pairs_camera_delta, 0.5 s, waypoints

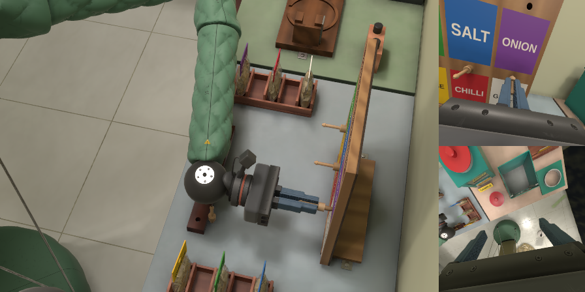R -144 281 689, 0 58 81, -43 74 -52, 110. L 176 112 1221, 97 20 -15, -25 79 -56, 7. Base. Camera 1950, -1 -58 -81

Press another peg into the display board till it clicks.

R: position x=+0 y=+0 z=+0 | L: position x=+13 y=+2 z=-2 grip=-7 | base forward=+0 left=+0 turn_left=+0.0
